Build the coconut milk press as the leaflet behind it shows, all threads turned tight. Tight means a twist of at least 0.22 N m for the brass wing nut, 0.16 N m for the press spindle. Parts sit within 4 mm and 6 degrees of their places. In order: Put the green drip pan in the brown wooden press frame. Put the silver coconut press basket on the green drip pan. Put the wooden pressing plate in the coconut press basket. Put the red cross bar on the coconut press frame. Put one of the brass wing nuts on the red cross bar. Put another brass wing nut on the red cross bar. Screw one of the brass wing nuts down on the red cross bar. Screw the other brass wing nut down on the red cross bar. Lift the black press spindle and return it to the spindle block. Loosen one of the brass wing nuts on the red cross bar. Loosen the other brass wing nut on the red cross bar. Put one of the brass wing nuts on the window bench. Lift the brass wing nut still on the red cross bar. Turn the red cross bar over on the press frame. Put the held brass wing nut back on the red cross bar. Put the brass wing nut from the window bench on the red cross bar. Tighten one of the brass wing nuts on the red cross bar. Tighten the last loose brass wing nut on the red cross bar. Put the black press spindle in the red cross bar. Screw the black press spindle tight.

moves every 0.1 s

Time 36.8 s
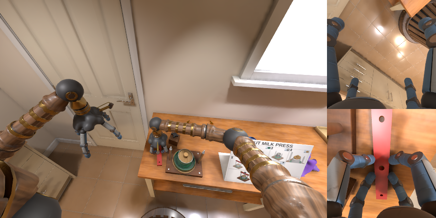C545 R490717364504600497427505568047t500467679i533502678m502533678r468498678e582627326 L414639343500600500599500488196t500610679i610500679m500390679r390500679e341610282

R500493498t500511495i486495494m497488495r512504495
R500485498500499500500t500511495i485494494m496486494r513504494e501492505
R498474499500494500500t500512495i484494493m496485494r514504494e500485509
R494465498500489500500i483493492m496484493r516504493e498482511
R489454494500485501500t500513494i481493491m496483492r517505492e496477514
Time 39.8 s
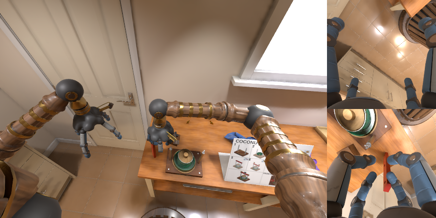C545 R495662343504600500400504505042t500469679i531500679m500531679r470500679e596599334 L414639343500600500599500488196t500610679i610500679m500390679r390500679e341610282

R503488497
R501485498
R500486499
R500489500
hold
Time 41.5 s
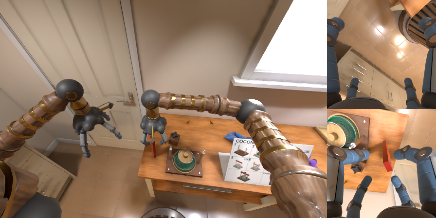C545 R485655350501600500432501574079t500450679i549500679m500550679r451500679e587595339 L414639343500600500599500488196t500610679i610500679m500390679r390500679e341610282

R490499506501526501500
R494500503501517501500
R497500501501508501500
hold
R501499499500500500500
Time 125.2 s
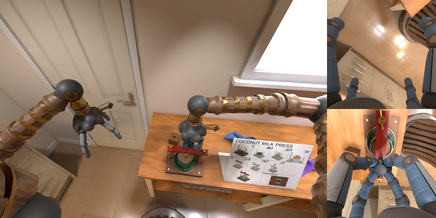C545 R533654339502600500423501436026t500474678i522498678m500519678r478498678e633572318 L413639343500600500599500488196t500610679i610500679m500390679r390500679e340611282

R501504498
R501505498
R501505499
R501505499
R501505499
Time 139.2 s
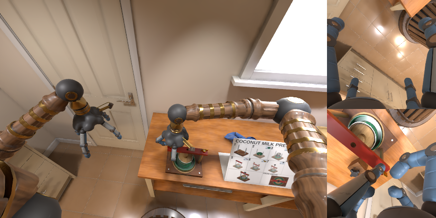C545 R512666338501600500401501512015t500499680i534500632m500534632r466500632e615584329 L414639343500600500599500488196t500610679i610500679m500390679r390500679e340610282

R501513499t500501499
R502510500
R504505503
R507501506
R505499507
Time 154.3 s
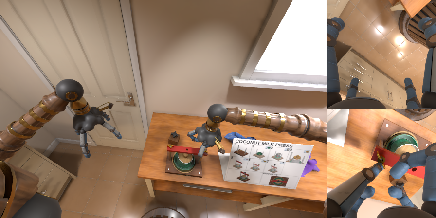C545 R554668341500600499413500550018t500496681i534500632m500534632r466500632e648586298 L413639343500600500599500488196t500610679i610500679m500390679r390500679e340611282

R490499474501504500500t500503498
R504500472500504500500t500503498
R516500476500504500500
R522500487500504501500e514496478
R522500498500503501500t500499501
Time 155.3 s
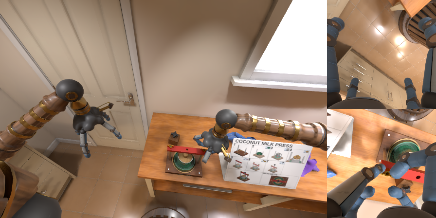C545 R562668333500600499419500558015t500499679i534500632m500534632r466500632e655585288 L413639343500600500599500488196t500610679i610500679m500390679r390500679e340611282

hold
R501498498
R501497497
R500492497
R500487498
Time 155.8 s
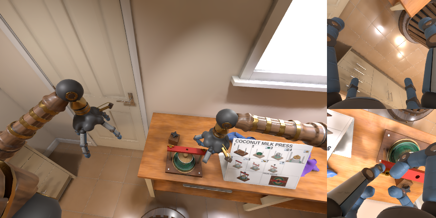C545 R562667332500600499419500558015t500499679i534500632m500534632r466500632e655584287 L413639343500600500599500488196t500610679i610500679m500390679r390500679e340611282

R500481499t500501500
R500477498
R500481498t500501499
R500487499t500500499
hold
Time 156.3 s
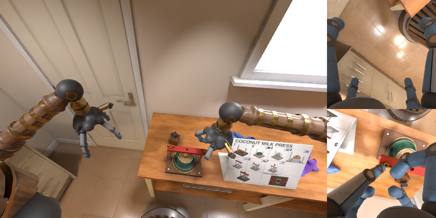C545 R561657332500600499419500558014t500501678i534500632m500534632r466500632e656579288 L413639343500600500599500488196t500610679i610500679m500390679r390500679e340611282

R501498499
hold
hold
Rt500499501i500500501m500501501r500500501
R500500499t500484507i504500514m500505514r495500514
Rt500448513i524500537m500524537r476500537
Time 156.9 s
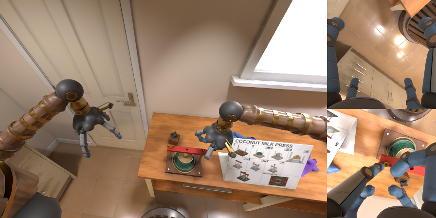C545 R561657332500600499419500558025t500491683i536500640m500536640r464500640e655579288 L413639343500600500599500488196t500610679i610500679m500390679r390500679e340611282

Rt500420507i555500545m500555545r444500545
Rt500412495i569500532m500569532r431500532
Rt500442490
Rt500467489i527500499m500527499r473500499
Rm500508498
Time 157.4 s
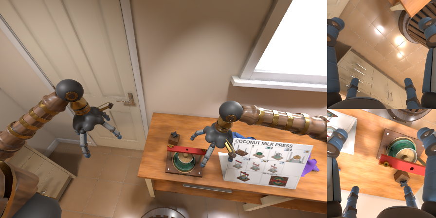C545 R561657332500600499419500558195t500393680i608500680m500608679r392500679e655579288 L413639343500600500599500488196t500610679i610500679m500390679r390500679e340611282

Rt500495497
Rt500497499
Rt500504500i499500500m500498500r502500500
R503495497501505500500t500516500i493500500m500493500r508500500
R507488495501510500500t500514500i488500500m500488500r513500500e504494493
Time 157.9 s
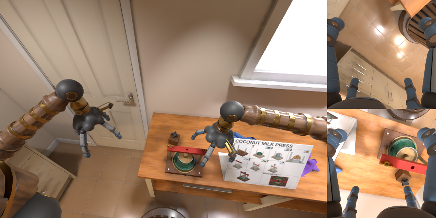C545 R562655332500600500422500563185t500400679i605500679m500604679r396500679e656579287 L413639343500600500599500488196t500610679i610500679m500390679r390500679e340611282

R512478492500517500500t500510500i489500500m500489500r512500500e508486488
R516468489500523500500t500504500i489500500m500489500r512500500
R515460491500528500500t500504500i489500500m500489500r512500500
R511457494499531500500t500504500i489500500m500489500r512500500
R501462503499532500500t500505500i489500500m500489500r512500500e498477504
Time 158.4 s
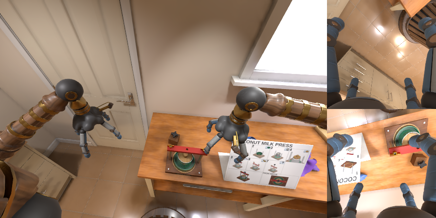C545 R569635329500600500462500593158t500409679i587500679m500587679r415500679e660569279 L413639343500600500599500488196t500610679i610500679m500390679r390500679e340611283

R489470513500531500500t500507500i489500500m500489500r512500500e491478519
R479485520500530500500t500508500i489500500m500489500r512500500e484486531
R473499522499529500500t500508500i489500500m500488500r512500500e480496537
R476515517500530500500t500509500i488500500m500488500r512500500e482505531
R484530509501531500500t500509500i488500500m500488500r512500500e488515520
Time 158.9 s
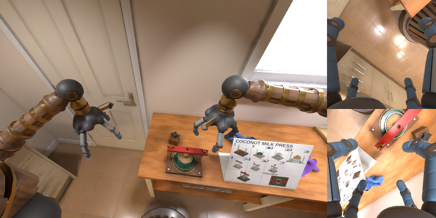C545 R558634338501600500521500598129t500421679i571500679m500570679r432500679e653563293 L413639343500600500599500488196t500610679i610500679m500390679r390500679e340610282

R493541500501532501500t500509500i488500500m500488500r512500500e494526508
R500548494501533501500t500509500i488500500m500488500r512500500e500530499
R503547492501531500500t500511500i488500500m500488500r512500500
R503539493501527500500t500512500i488500500m500488500r512500500
R502529495501520501500t500512500i487500500m500487500r512500500
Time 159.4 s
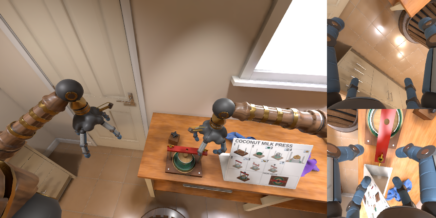C545 R557658337500600500571500570095t500438679i553500679m500553679r450500679e651578295 L413639343500600500599500488196t500610679i610500679m500390679r390500679e340611282

R502518497501514501500t500512500i487500500m500487500r512500500
R501508498500507500500t500512500i487500500m500488500r506500500
R500502498500502500500t500512500i494500500m500494500r505500500
Rt500512500i495500500m500496500r504500500
Rt500502499i496500498m500496498r504500499
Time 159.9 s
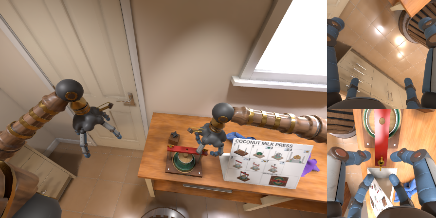C545 R557662337500600500578500563065t500456679i540500679m500540679r460500679e652583293 L413639343500600500599500488196t500610679i610500679m500390679r390500679e340611282

Rt500510496i482500493m500482493r518500494
Rt500504500i497500500m500498500r502500500
R500503499500505500500t500503501i499500501m500499501r502500501
R500508498500511500500t500500502i502500503m500502503r499500503
R500512498500510500500t500503500i498500501e498507501
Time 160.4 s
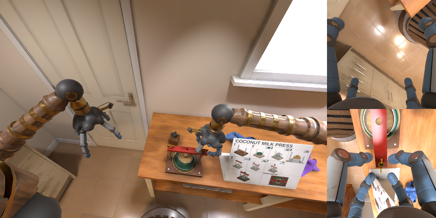C545 R557665336500600500584500555054t500460679i534500678m500534678r467500679e652585293 L413639343500600500599500488196t500610679i610500679m500390679r390500679e340611282

R501513499500505500500t500505501m500497501r504500501e498506501
R501511499t500505500i496500500m500496500r505500500
R501508498t500505500i496500500m500496500r505500500
Rt500506500i496500500m500495500r506500500
R500501499t500505500i496500500m500496500r505500500
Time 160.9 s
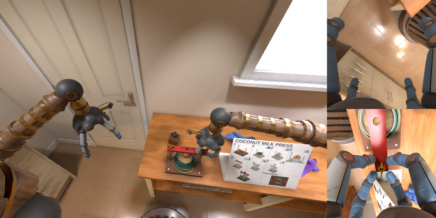C545 R557669336500600500585500553040t500469679i528500679m500528679r473500679e651588293 L413639343500600500599500488196t500610679i610500679m500390679r390500679e340611282

Rt500505500i496500500m500495500r506500500
Rt500505500i496500500m500495500r506500500
R501499499t500505500i495500500m500495500r506500500
Rt500505500i495500500m500495500r506500499
Rt500505500i495500500m500495500r506500499
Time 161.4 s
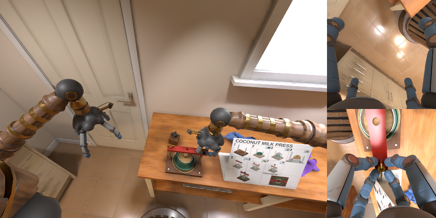C545 R557669336500600500585500553026t500476679i522500679m500522679r481500679e651588293 L413639343500600500599500488196t500610679i610500679m500390679r390500679e340611282

Rt500505500i495500500m500495500r506500500
Rt500505500i495500500m500495500r501500500
Rt500505500i495500500m500494500
Rt500505500i495500500m500494500
Rt500505500i499500500m500499499
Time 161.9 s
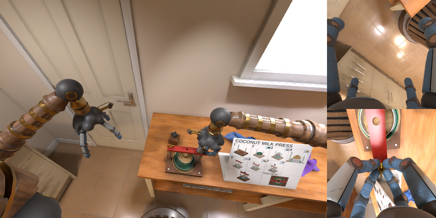C545 R557669336500600500585500553015t500483680i517500680m500517681r482499680e651588293 L413639343500600500599500488196t500610679i610500679m500390679r390500679e340611282

Rt500505497i492500495m500490494r510501495
Rt500509495i486500492m500484491r516501492
Rt500510494i484500491m500482490r518500491
Rt500509494r516500491
Rr516501491
Rt500508495i488500493m500486492r513501492
Rt500506497i490500495m500488494r511501494
R499498499
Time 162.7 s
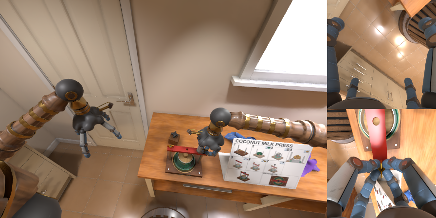C545 R557669336500600500585500553013t500483679i516500679m500516679r483499679e651588293 L413639343500600500599500488196t500610679i610500679m500390679r390500679e340611282

hold
Rt500507496i489500494m500487493r512501494
Rt500508495i488500493m500485491r514501492
Rt500509495i486500492m500484491r515501492
R500499499500496500500m500483490r516501491
R500499499500486500500
R500498499500474500500t500508496i488500493m500485492r514502492e499488505
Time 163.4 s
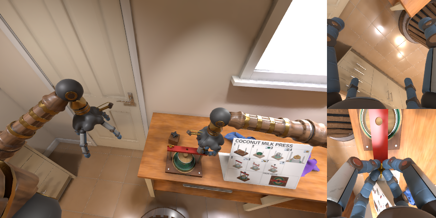C545 R557669336500600500579500561013t500484678i516500678m500516679r483499679e651587293 L413639343500600500599500488196t500610679i610500679m500390679r390500679e340611282

R500498498500464500500t500507496i490500494m500487493r512502493
R500498499500458500500i488499494m501486492r514503493e500481506
R500498499500456500500t500508496i487497493m502484491r515504492
R500498499500455500500t500509495i486496492r516505491e499482506
R500498499500455501500m503484491
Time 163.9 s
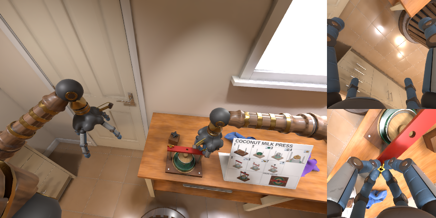C545 R557669336501600500512500599012t500484678i516502678m499516679r484498679e650577296 L413639343500600500599500488196t500610679i610500679m500390679r390500679e340611282

R500498499500455500500e499483505
R500498499500456500500r516506491
R500498499500456500500e496485506
R500498499500455500500
R500498499500455500500e497485505
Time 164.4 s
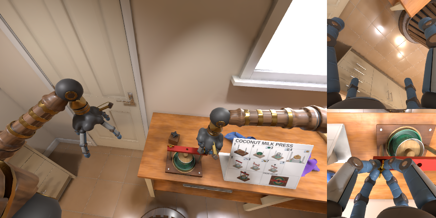C545 R557669336500600500432500574012t500484678i516501678m499515679r484498679e649569299 L413638343500600500599500488196t500610679i610500679m500390679r390500679e340610282

R500498499500456500500i486496492r516506491
R500499499500460500500e496487505
R500500499500469500500
R500499499500480500500
R500499499500491500500
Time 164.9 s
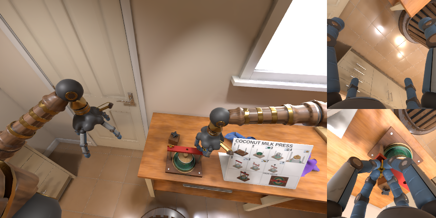C545 R557669336501600500401500517012t500484678i516500679m502515679r484500679e648563301 L413639343500600500599500488196t500610679i610500679m500390679r390500679e340611282

hold
R500500499500500501500
hold
Rm498485492r515504492
R500498499
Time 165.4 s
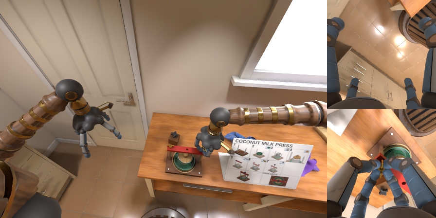C545 R557669336500600500401500514012t500484678i516499679m502515679r484500679e648563300 L413639343500600500599500488196t500610679i610500679m500390679r390500679e340611282

R500496499
R500495499
R501495499
R501495498e497494502
R501495498e497495502
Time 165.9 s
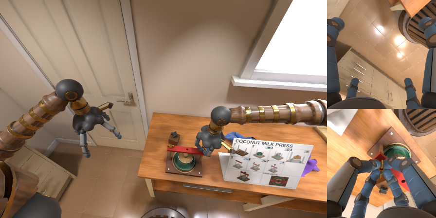C545 R557667336500600500401500514012t500484678i516500679m501515679r484500679e648561300 L413639343500600500599500488196t500610679i610500679m500390679r390500679e340611282

R500496499
R501498499500500500500
hold
Ri485498492m497484491
hold
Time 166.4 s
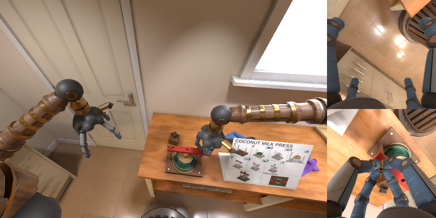C545 R557666336500600500401500514012t500484678i516500679m501515679r484500679e648560300 L413639343500600500599500488196t500610679i610500679m500390679r390500679e340611282

R501497501500501500500
R504493507500503500500
R508491516500507500500
R513492527500511500500
R517499536500515500500e499502502
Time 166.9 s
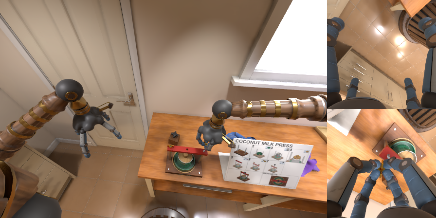C545 R560663344500600500403500525012t500484678i516500679m501515679r484500679e649559300 L413639343500600500599500488196t500610679i610500679m500390679r390500679e340611282

R519514541500518500500e497511506
R518528542501519500500e494521510
R517539539501519500500e491530512
R515545535501519500500e491534511
R513549531501519500500e488537512
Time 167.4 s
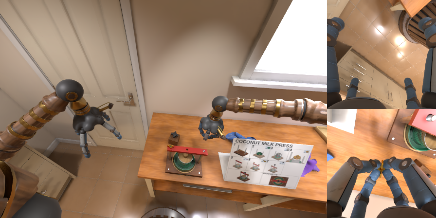C545 R570679366499600499418500557012t500484678i516500679m501515679r484500679e645571304 L413639343500600500599500488196t500610679i610500679m500390679r390500679e340611282

R511550528502518499500e486537512
R510552525502518499500e484537512
R509551521501518500500r516503491e484537509
R506545516501516500500e485533507
R504537510502513499500
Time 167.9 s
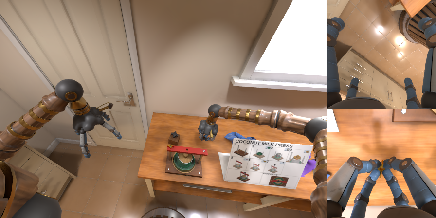C545 R575707380499600499442501582012t500484678i516500679m501515679r484499679e637591309 L413639343500600500599500488196t500610679i610500679m500390679r390500679e340611282

R502525504502510499500
R500515501501506500500
R501510500
R500508498
R500506498501500500500
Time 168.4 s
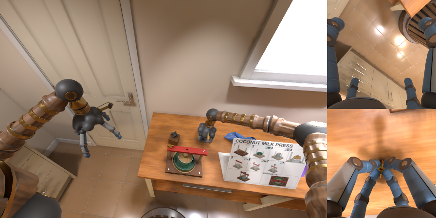C545 R576716382500600500450500587012t500484678i516500679m501515679r484499679e635598310 L413639343500600500599500488196t500610679i610500679m500390679r390500679e340611282

R500504499
hold
hold
Rt500506497i489497495m497489494r512504494
Ri490497495
